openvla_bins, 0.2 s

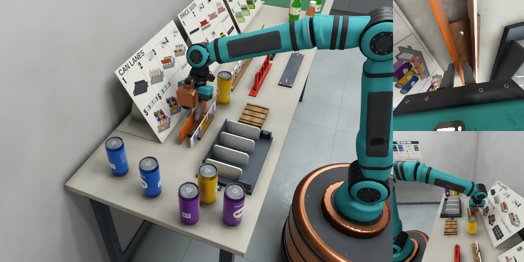R -12 -57 1274, -13 91 39, 92 26 -30, 20. Camera 861, -1 -74 -67

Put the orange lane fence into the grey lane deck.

128 129 129 128 128 128 47
